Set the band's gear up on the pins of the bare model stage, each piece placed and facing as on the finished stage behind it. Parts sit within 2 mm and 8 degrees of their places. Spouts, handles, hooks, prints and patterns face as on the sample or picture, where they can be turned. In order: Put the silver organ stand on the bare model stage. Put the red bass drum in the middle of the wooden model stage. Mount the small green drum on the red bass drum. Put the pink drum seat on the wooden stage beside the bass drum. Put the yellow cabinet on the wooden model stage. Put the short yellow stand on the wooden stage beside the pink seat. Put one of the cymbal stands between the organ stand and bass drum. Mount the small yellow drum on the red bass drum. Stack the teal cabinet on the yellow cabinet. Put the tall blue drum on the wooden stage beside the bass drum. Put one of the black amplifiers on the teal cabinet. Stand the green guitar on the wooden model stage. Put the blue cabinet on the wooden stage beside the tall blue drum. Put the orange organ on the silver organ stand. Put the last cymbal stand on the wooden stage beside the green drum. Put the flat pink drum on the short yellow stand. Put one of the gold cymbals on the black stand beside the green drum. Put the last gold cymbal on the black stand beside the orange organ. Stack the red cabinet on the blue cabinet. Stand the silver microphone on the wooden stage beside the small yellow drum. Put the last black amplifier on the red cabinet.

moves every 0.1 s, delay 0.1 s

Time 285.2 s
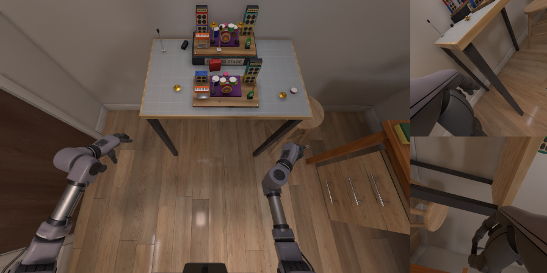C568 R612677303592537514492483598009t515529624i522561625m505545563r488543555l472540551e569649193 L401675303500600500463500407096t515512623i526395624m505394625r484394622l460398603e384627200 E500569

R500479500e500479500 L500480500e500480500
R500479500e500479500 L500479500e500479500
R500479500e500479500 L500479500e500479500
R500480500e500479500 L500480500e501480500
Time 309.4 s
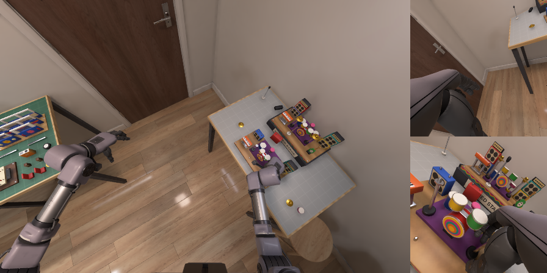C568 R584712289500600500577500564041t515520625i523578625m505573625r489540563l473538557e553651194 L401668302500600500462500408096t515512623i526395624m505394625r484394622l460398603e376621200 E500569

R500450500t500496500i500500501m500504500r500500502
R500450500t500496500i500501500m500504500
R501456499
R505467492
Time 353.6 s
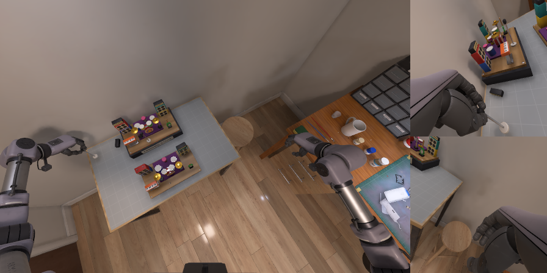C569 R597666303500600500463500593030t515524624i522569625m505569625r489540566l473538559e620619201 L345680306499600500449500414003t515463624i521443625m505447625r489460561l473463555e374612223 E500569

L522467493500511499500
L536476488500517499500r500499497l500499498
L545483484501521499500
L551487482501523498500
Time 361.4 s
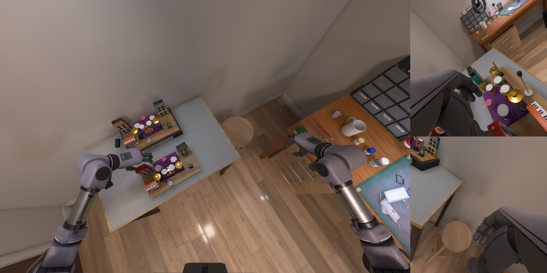C569 R597666303500600500463500593030t515524624i522569625m505569625r489540566l473538559e620619201 L422678289501600501416502446066t515494624i524413625m505413625r489460566l473462560e393632197 E500569

L455497532501474500500
L455496532501473501500
L455497531500473501500
L456497531500474501500
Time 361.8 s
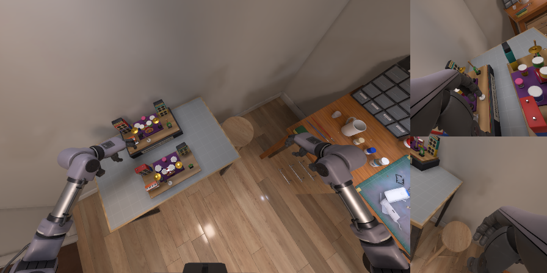C569 R597666303500600500463500593030t515524624i522569625m505569625r489540566l473538559e620619201 L403677303501600501442501418067t515495624i524412625m505412625r489460566l473462560e384625202 E500569

L455497531500474501500
L455497531500474501500
L455497531500474501500
L456499531500474501500
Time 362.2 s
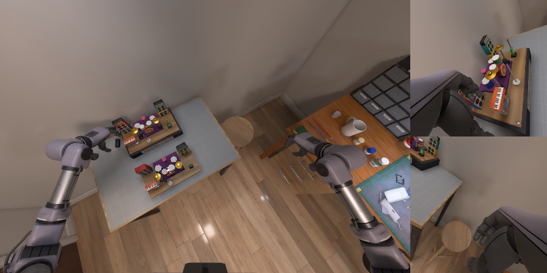C569 R597666303500600500463500593030t515524624i522569625m505569625r489540566l473538559e620619201 L385675316500600501476501403067t515495624i524412625m505412625r489460566l473462560e384626210 E500569

L457504530500474501500
L463510526500478501500
L474520518500485501500
L486530510500491501500
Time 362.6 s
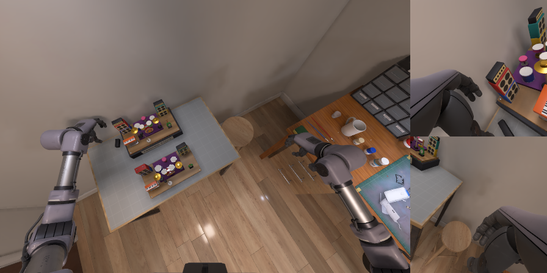C569 R597666303500600500463500593030t515524624i522569625m505569625r489540566l473538559e620619201 L367677328500600500510500401067t515495624i524412625m505412625r489460566l473462560e389629223 E500569

L495543503
L500552501
L501554500
L501551500
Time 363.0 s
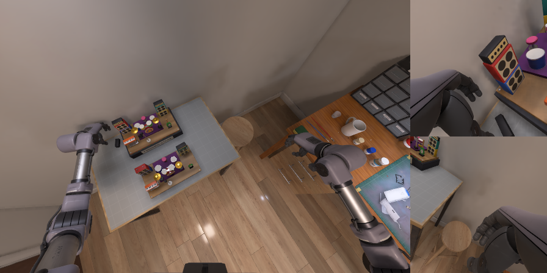C569 R597666303500600500463500593030t515524624i522569625m505569625r489540566l473538559e620619201 L365695329500600500515500401067t515495624i524412625m505413625r489460566l473462560e397633230 E500569

L500543500m500499500
L501531500m500498500
L500516500
hold
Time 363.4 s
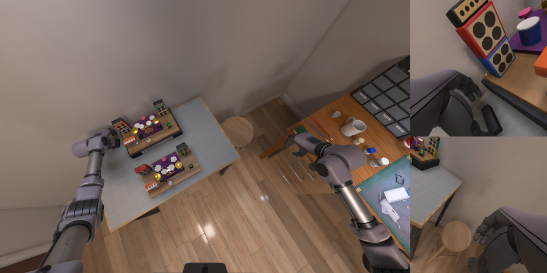C569 R597666303500600500463500593030t515524624i522569625m505569625r489540566l473538559e620619201 L365712329500600500515500401068t515495624i524412625m505412625r489460566l473462560e404634238 E500569

Lm500500499
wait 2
Lm500499500
L500504501m500499501
L500513502499499499500
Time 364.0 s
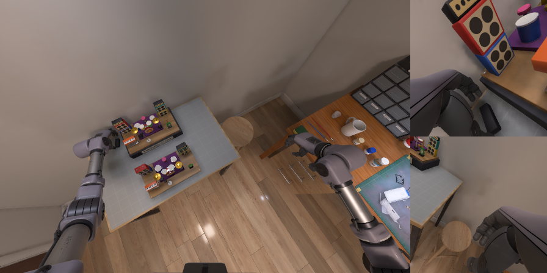C569 R597666303500600500463500593030t515524624i522569625m505569625r489540566l473538559e620619201 L365712329499600500515500401067t515495624i524412625m505412625r489460566l473462560e404634239 E500569

L500517501t500496500i500503500m500503500
L500512501t500494500i500505500m500505500
L500508501t500494500m500505500
L500506500t500495500i500505500m500505500
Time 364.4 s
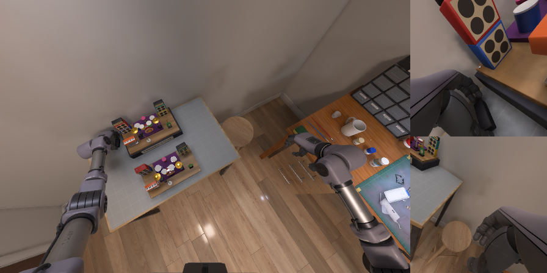C569 R597666303500600500463500593030t515524624i522569625m505569625r489540566l473538559e620619201 L365718329500600500516500401059t515491624i524416625m505416625r489460566l473462560e406632245 E500569

L500504500t500495500i500505500m500505500
Lt500496500i500505500m500505500
Lt500496500i500505500m500505500
Lt500501500i500505500m500500499
Lt501496500i500501500m500501499
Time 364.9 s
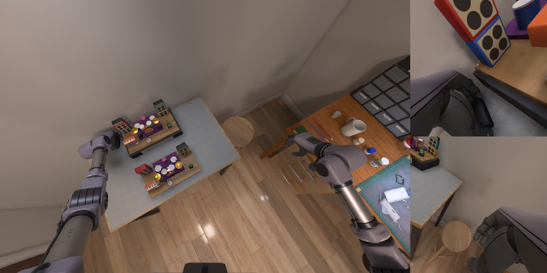C569 R597666303500600500463500593030t515524624i522569625m505569625r489540566l473538559e620619201 L365719329500600499516499401049t515487624i523422625m505422626r489460566l473462560e407631247 E500569

Lt501490499i500502499m500504499r500500498l500500498
Lt501485498i500504499m500506499r500500497
Li500506499r500500497l500500497
Li499507500m500508499r500500497
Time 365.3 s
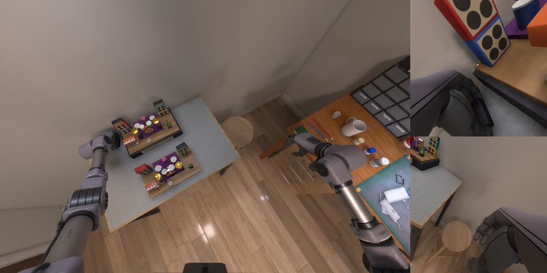C569 R597666303500600500463500593030t515524624i522569625m505569625r489540566l473538559e620619201 L365719329500600499516499401048t515485624i523422625m505422625r489460563l473462558e407631247 E500569

L500494500r500500497l500500498
L500484500r500500497l500500498
L500475500
L500469500t501487499r500499497l500499498
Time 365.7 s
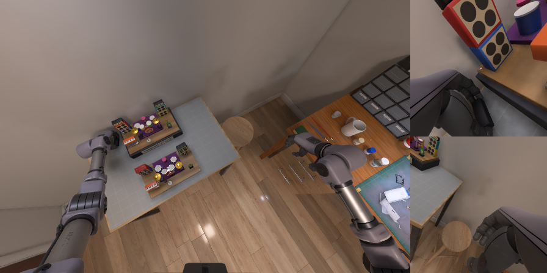C569 R597666303500600500463500593030t515524624i522569625m505569625r489540566l473538559e620619201 L365715329500600499516499401047t515485624i523423626m505423625r489460560l473462555e406632244 E500569

L500475500
L500487500r500499498l500499498
L500497500
Lt501486498r500499499l500499498
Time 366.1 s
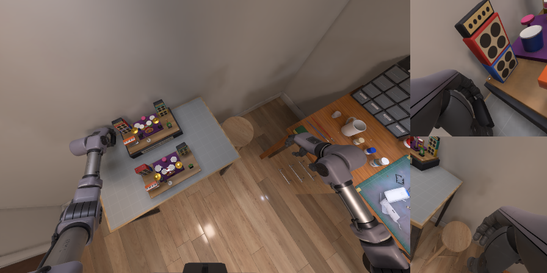C569 R597666303500600500463500593030t515524624i522569625m505569625r489540566l473538559e620619201 L366707329500600499516499401047t515486624i523423626m505423625r488459557l473461553e403634237 E500569

hold
hold
B499499501
B493494508
B483485522
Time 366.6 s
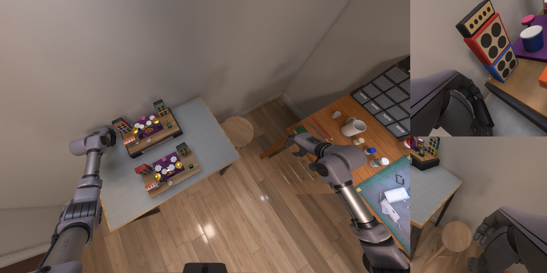C569 R597666303500600500463500593030t515524624i522569625m505569625r489540566l473538559e620619201 L365706329500600499516499401047t515485624i523423626m505423625r488458556l472460551e403634237 E500569

B472475537
B464467547
B460462553
B460461554
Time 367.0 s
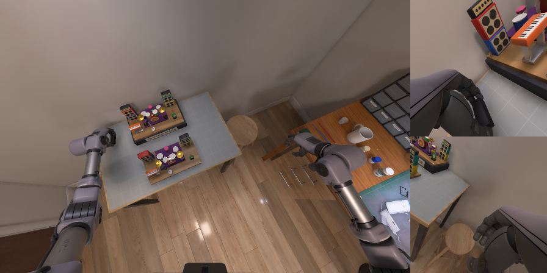C569 R596671302500600499462500592030t515524624i522569625m505569625r489540566l473538559e619624200 L364711325500600499517499402047t515485624i523423626m505423625r488458556l472460551e402638237 E500569

B464466548
B472474537
B483485522
hold
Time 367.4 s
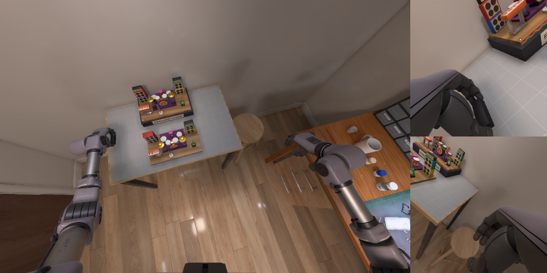C569 R599670301500600499462501593030t515524624i522569625m505569625r489540566l473538559e622623199 L367711326501600499516499401047t515485624i523423626m505423625r488458556l472460551e404638235 E500569

hold
hold
hold
hold
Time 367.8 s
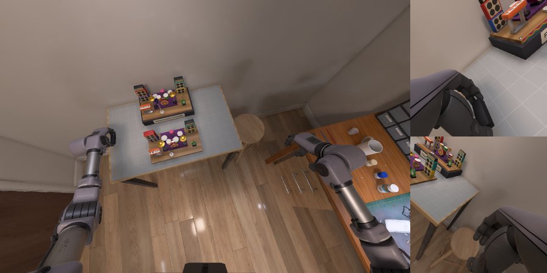C569 R598670295500600500462500592030t515524624i522569625m505569625r489540566l473538559e623623193 L366711320500600499517499401047t515485624i523423626m505423625r488458556l472460551e405638227 E500569

hold
L509488501500493500500
L519476502500484500500
L530473502500475500500
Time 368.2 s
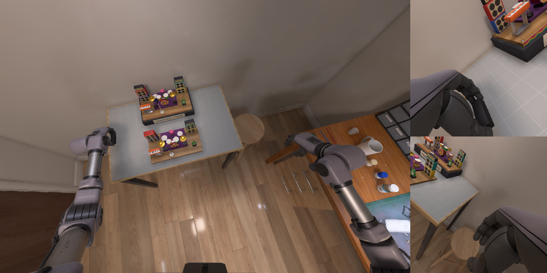C569 R598670295500600500462500592030t515524624i522569625m505569625r489540566l473538559e623623193 L369707320500600500523499403047t515485624i523423626m505423625r488458556l472460551e405639226 E500569

L537476503500469500500
L540480503500466500500
L539483503500466501500
L540484503500465501500
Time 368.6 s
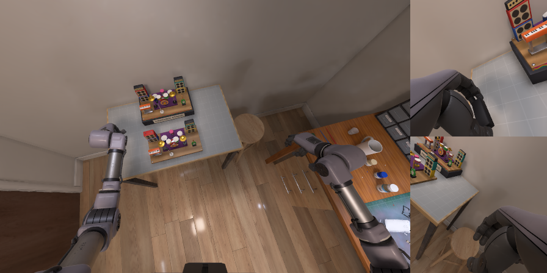C569 R598670295500600500462500592030t515524624i522569625m505569625r489540566l473538559e622623193 L384698321501600500563500422047t515485624i523423626m505423625r488458556l472460551e417646222 E500569

L541485504499465500500
L540485504499465500500
L540485504499466500500
L541486503499466500500
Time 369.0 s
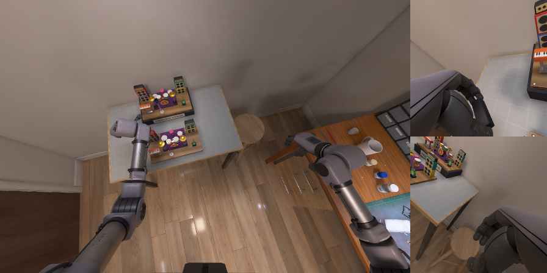C569 R598670296500600500462500592030t515524624i522569625m505569625r489540566l473538559e622623193 L400691322500600501593500463047t515485624i523423626m505423625r488458556l472460551e436647231 E500569

L541488504499466500500
L538492504499467501500
L536497503499470501500
L527506502499478500500
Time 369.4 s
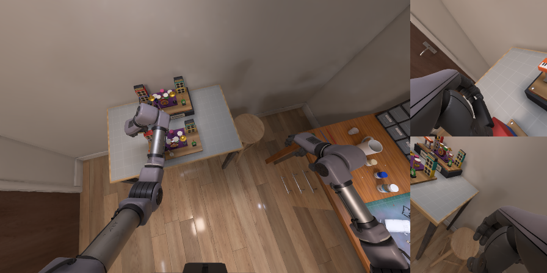C569 R598670296500600500462500592030t515524624i522569625m505569625r489540566l473538559e622623193 L416687324500600500599500511047t515485624i523423626m505423625r488458556l472460551e451641244 E500569

L515512501499487499500
L506509500500494500500
hold
hold
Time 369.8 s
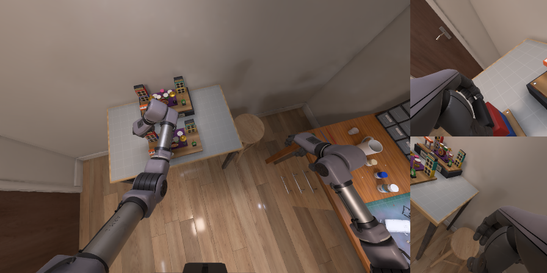C569 R598670295500600500462500592030t515524624i522569625m505569625r489540566l473538559e623623193 L422690324499600500596501528047t515485624i523423626m505423625r488458556l472460551e456636250 E500569

hold
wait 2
L500500500500501499500
L499501501500502499500
L499503501499502500500
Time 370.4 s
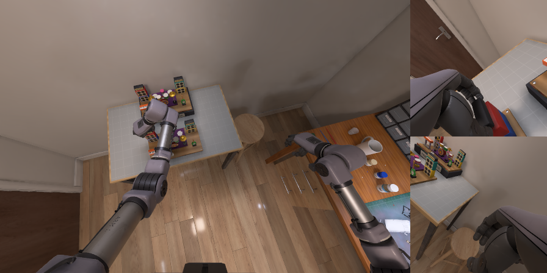C569 R598670295500600500462500592030t515524624i522569625m505569625r489540566l473538559e623623193 L423690324500600500596500527047t515485624i523423626m505423625r488458556l472460551e456636250 E500569

L500504500
L501504500
L500504500
L500504500
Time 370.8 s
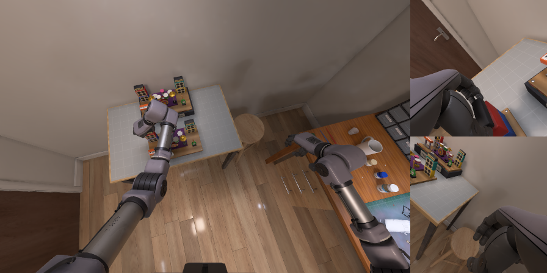C569 R598670295500600500462500592030t515524624i522569625m505569625r489540566l473538559e623623193 L422692325500600499597500526047t515485624i523423626m505423625r488458556l472460551e455636250 E500569

L500503500
L500502500
hold
hold
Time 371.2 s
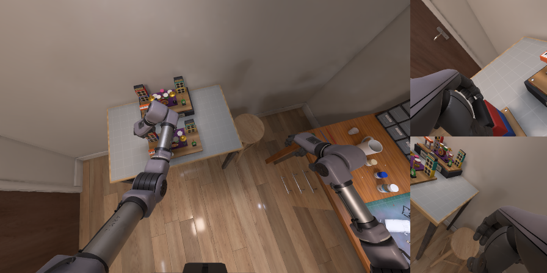C569 R598670296500600500462500592030t515524624i522569625m505569625r489540566l473538559e623623193 L422693325500600499597500526047t515485624i523423626m505423625r488458556l472460551e455636251 E500569

hold
Lt500490499i500505499m500506498r500499500
Lt500497500i500502500m500502500r500499500
Lt500501500i500499500m500499500r500501500
Lr500501500
Li500499500m500499500
Lt500501500i500499500m500499500
Lt500503500i500497500m500497500
L500498499501501500500t500507500i501493500m500493500r500501503l500501502
L501487494502505498500i501492500m500492500r500501505l500501504
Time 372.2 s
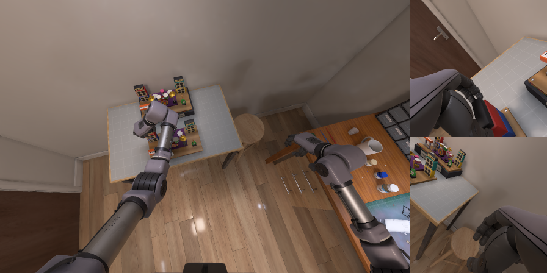C569 R598670295500600500462500592030t515524624i522569625m505569625r489540566l473538559e623623193 L422693325500600499597500526055t514489624i524419626m505419626r488458556l472460551e455636251 E500569

L503476487502510496500m500495500r500502506l500501505
L505472476503518494500t501501500i500498500r500501506l500501505
L506473468505524491500l500501504
L506475462505528489500r500500503
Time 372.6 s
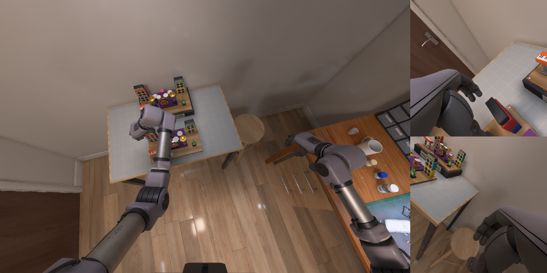C569 R598670296500600500462500592030t515524624i522569625m505569625r489540566l473538559e623623193 L424683318508600504600492506066t515494624i524413626m505413626r489460564l473462557e457643240 E500569

L506477462504530488500
L506479461503531488500l500500501
L506480462501530488500
L506483468500526489500
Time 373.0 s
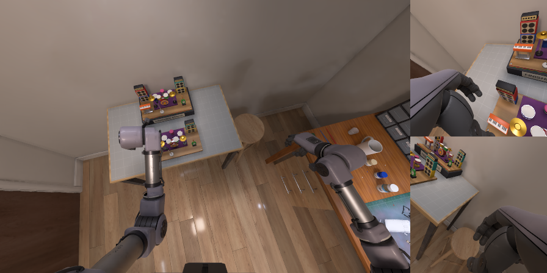C569 R598670295500600499462500592030t515524624i522569625m505569625r489540566l473538559e623623194 L428674301526597502590477462066t515494624i524413626m505413626r489460566l473462559e455651218 E500569

L505486475499521490500
L503492485498513494500
hold
L501499500500501499500
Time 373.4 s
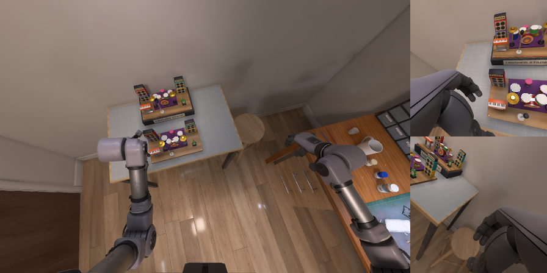C569 R598670295500600500462500592030t515524624i522569625m505569625r489540566l473538559e623623193 L430669292536593493574467441066t515494624i524413626m505413626r489460566l473462560e447653209 E500569

L500500500
hold
hold
hold
L500500501
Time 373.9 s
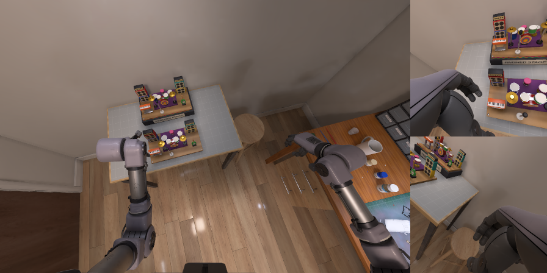C569 R598670295500600500462500592030t515524624i522569625m505569625r489540566l473538559e623623193 L430669291536593493573467441066t515494624i524413626m505413626r489460566l473462560e446653209 E500569

hold
L500500501
hold
hold
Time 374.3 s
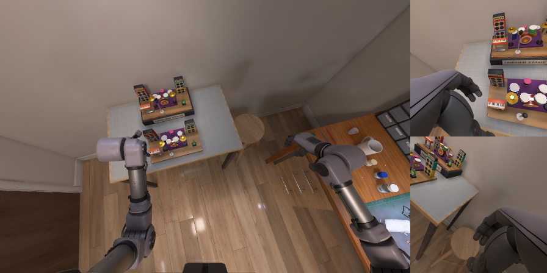C569 R598670295500600500462500592030t515524624i522569625m505569625r489540566l473538559e623623193 L430669292536593493574467441066t515494624i524413626m505413626r489460566l473462560e446653209 E500569

hold
hold
hold
hold
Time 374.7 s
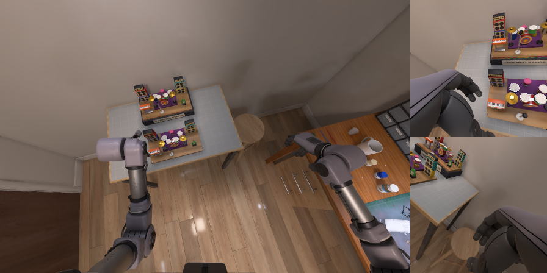C569 R598670295500600500462500592030t515524624i522569625m505569625r489540566l473538559e623623193 L430669292536593493574467441066t515494624i524413626m505413626r489460566l473462560e446653209 E500569

hold
hold
hold
hold
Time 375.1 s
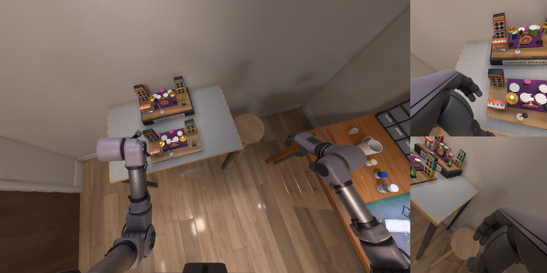C569 R598670295500600500462500592030t515524624i522569625m505569625r489540566l473538559e623623193 L430669292536593493574467441066t515494624i524413626m505413626r489460566l473462560e446653209 E500569

done
